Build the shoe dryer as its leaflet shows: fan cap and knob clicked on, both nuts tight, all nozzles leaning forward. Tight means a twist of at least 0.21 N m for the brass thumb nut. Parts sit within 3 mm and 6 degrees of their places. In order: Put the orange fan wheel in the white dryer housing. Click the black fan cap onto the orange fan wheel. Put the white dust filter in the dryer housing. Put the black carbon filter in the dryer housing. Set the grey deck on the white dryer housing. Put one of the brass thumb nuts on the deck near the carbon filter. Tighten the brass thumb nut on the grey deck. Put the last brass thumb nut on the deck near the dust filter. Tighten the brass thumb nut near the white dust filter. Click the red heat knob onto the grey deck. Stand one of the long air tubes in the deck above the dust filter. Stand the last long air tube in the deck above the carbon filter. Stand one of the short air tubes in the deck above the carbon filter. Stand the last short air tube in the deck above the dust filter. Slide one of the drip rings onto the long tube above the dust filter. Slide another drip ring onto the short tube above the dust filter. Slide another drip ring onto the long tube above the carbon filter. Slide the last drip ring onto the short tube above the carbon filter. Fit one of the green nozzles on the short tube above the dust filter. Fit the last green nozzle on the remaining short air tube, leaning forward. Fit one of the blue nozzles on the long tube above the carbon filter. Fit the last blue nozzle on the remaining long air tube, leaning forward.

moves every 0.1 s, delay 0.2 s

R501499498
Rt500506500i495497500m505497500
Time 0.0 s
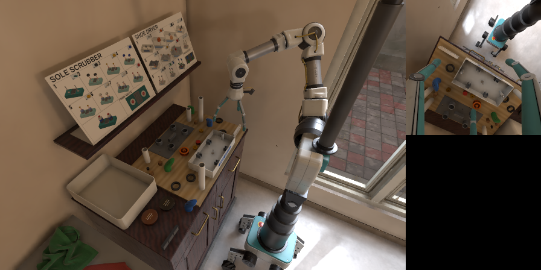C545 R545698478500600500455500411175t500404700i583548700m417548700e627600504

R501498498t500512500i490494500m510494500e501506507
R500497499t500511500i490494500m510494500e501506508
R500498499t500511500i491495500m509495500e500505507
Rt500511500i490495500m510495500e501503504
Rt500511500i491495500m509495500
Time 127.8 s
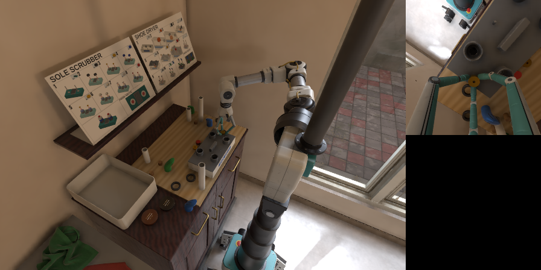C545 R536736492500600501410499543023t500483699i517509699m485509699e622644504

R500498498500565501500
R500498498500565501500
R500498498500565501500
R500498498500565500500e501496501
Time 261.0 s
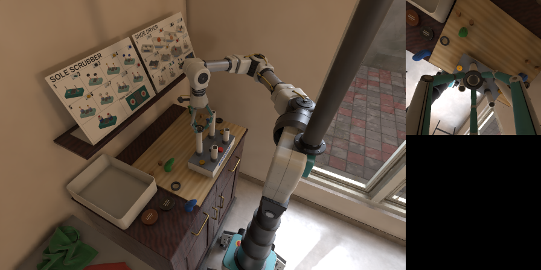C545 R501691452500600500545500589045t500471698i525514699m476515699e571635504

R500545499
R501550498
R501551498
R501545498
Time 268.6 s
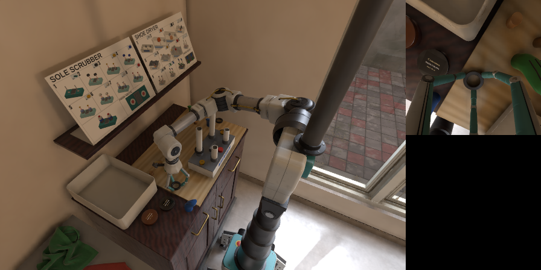C545 R471750410499600500545500589045t500472698i525515699m475515698e531664476

R535454512
R544454516
R548455518
R550457518
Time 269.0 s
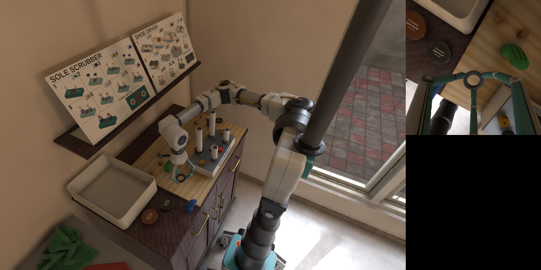C545 R482735415499600500545501589045t500472698i525515699m475515698e538656485

R551458519
R551459519
R551459521
R550461523501500498500
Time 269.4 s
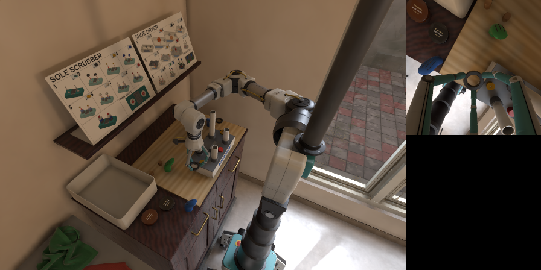C545 R500720422498600500545501589045t500472698i525515699m475515698e551649495

R545467527
R538475531
R526486532500500499500e552489515
R517495530
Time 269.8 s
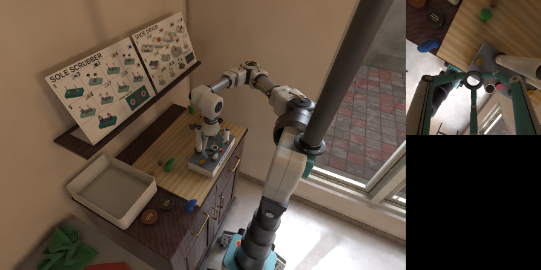C545 R515709431499600500545500589045t500472698i525515699m475515698e564643502

R508502520
R503506509
R500506501t500521494i468483488m530481489
hold
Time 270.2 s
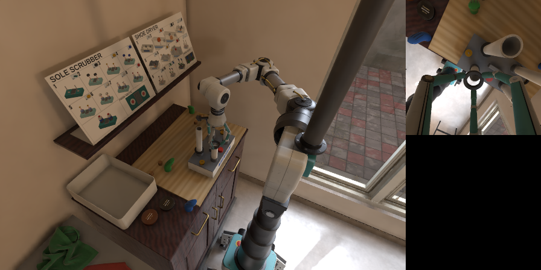C545 R522708441500600500545500589045t500472698i525515699m475515698e580641506

R500501498
hold
hold
hold
R500500499
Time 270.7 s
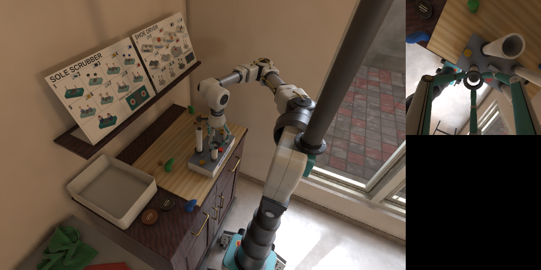C545 R521709441500600500545500589045t500472698i524515699m475515698e580642506

R500502499500500501500
R499504499
R500505499501500501500
R500505499
R500504499
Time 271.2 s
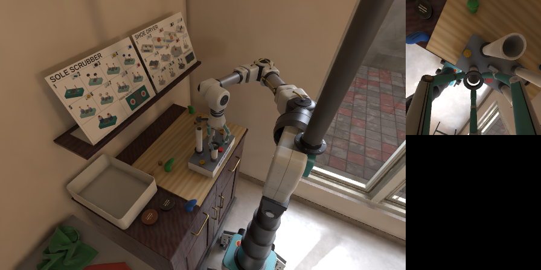C545 R521710441499600500545500589045t500472698i524515699m475515698e581642506

R500505498i469482488m531483488
R500505498
R500504498
hold
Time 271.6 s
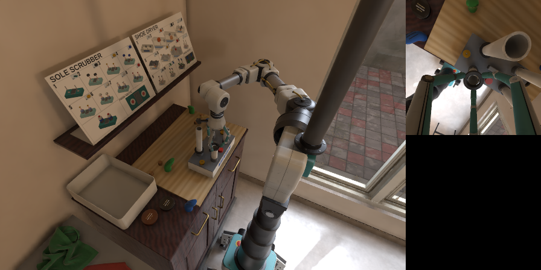C545 R521713442499600501545500589045t500472698i525515699m475515698e581643506

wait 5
R500499498
hold
hold
R500506498
R501514498
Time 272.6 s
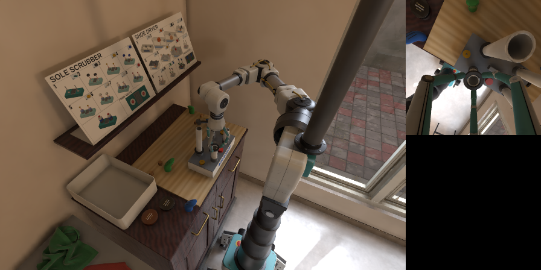C545 R521713442499600501545500589045t500472698i525515699m475515698e581643506

R501523498
R501526498
R501525498
R500520498500500501500
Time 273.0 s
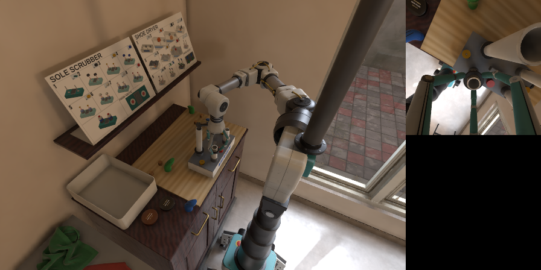C545 R521720441499600501545500589045t500472698i525515699m475516698e581647506

R500515499i468483488m531482489
R500511499
R500510499
R500508498
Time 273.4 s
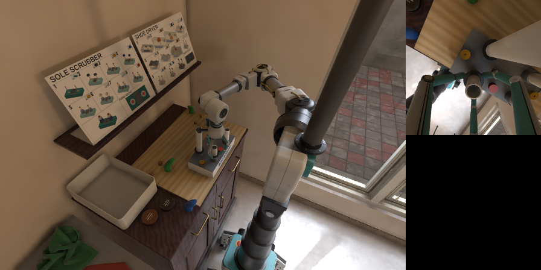C545 R521727441498600501545500589045t500472698i524515699m475516698e581649506

R500505498
hold
hold
hold
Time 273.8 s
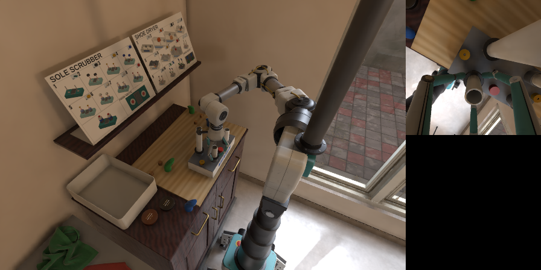C545 R521729441498600501545500589045t500472698i524516699m475516699e581651505

R500498498t500514497i477488493m522487493
Rt500504499i493496498m507496498
Rt500499500i501500500m499500500
Rt500499500i501500500m499501500
Rt500498500i501501500m499501500
Rt500498500i502501500m499501500
Rt500497500i503501500m498501500
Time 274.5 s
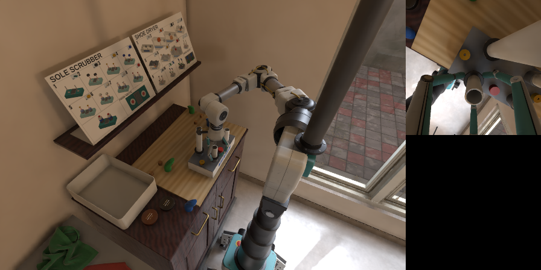C545 R521729441498600501545500589050t500470698i526517699m473517699e581651505

Rt500498500i502501500
Rt500498500i502501500
R501497499t500496501i503501501m497501501
R501489499t500495501i504501500m496501500
R501479499i503501500m497501500
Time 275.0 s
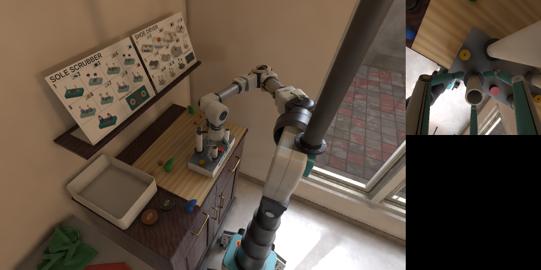C545 R521729441498600501545500589057t500465699i530518699m470518699e581650505

R501466499
R503456500500498500500i501500500e507479503
R511450509500492500500
R521450520499485500500
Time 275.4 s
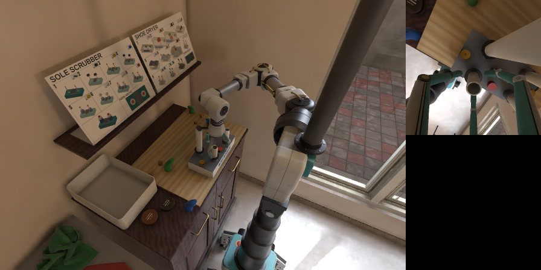C545 R521721442498600501545500589063t500462699i533519699m467519699e582648506

R531463537500480499500
R538480549500477499500
R541494557501476499500
R540501560501476500500
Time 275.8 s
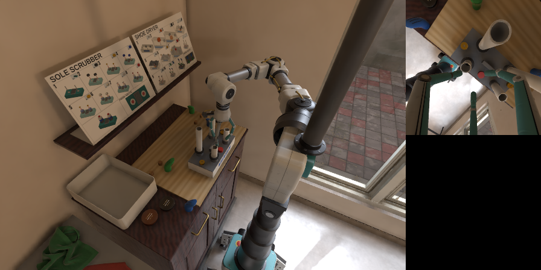C545 R530705453498600500524501597063t500462699i533519699m467519699e601639508

R537508561501475500500
R533516561501475500500
R523526560501475499500
R512535558501475499500
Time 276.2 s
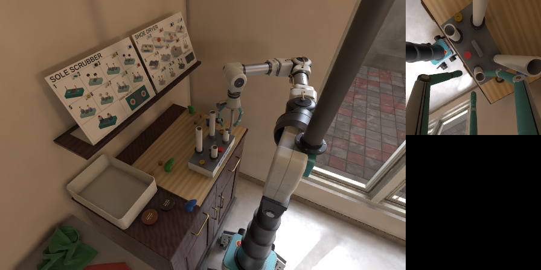C545 R544708476497600499493501600063t500462699i533519699m467519699e630638502

R500543555501477500500
R493548552501478500500
R487549546501480500500
R484547540502483500500
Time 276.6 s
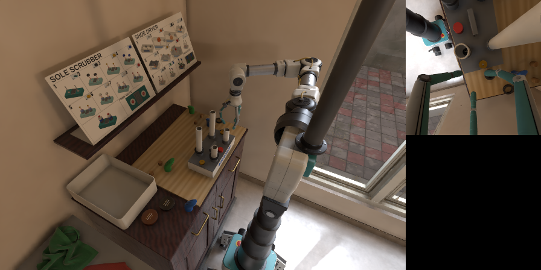C545 R546723497498600498465501594063t500462699i533519699m467519699e635638500

R482541530502486500500
R483534520502490499500
R488525510502494499500e481506506
R493518503501497500500
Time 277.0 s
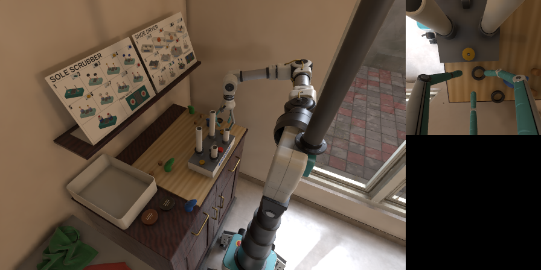C545 R540737509500600499449501586063t500462699i533519699m467519699e628641503

R497509500
hold
hold
hold
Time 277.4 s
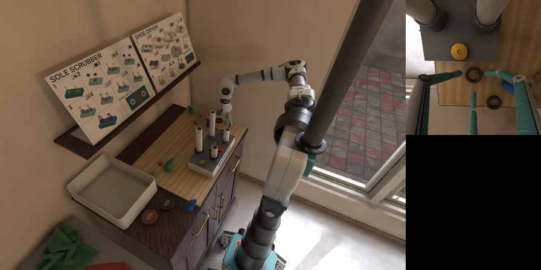C545 R538744511500600500445500584063t500462699i533519699m467519699e622643504

R500506498
R499513498501500501500
R499518498
R500518499t500502500i498499500m502499500
R500514499t500508500i493496500m507496500
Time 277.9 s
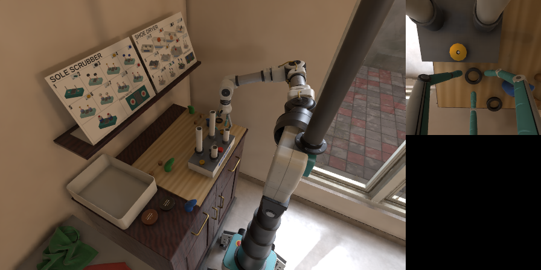C545 R537747511500600500445500584063t500462699i533519699m467519699e621644504

R501511498t500502500i497498500m502498500
Rt500510498i487493497m512492497
Rt500504500i497498500m503498500
Rt500499501i501501501m499501501
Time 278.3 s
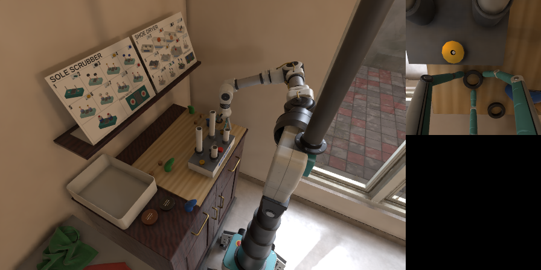C545 R537753511499600501445499584053t500467699i528516699m472516699e620646505

Rt500507499i490493498m511494498
R500500499t500516496i477486493m523486493
Rt500524492i469482488m531482488
Rt500524493i470484489m530483489
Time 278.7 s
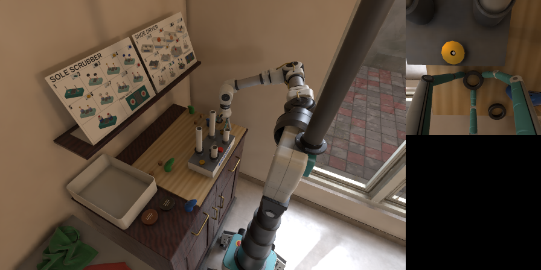C545 R537753511499600500445499584047t500469699i525514699m475515699e620646505

R500498499
R501490499t500522494
R501478499
R503461500
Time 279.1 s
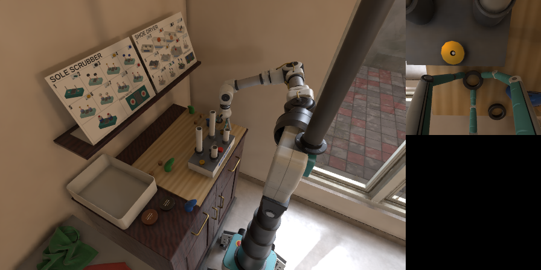C545 R537753511499600501445499584045t500471698i524514699m475514699e620645505

R503447500499499500500
R501438497
R495433492
R490432487
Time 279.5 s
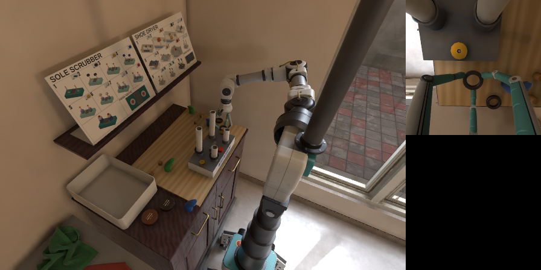C545 R538741512499600500445499584045t500471698i524514699m475514699e624643504

R486432483
R484433480
R483434479
R483435477
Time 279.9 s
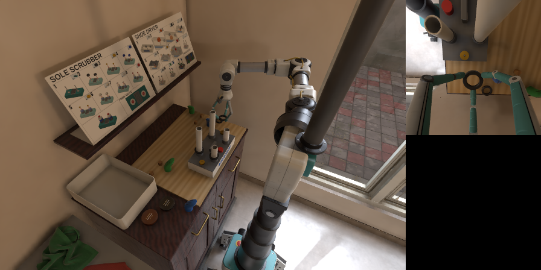C545 R535717508499600500445499583045t500471698i524514699m475514699e625639504

R481437474500501499500
R479447469
R477460464
R478477464501500500500
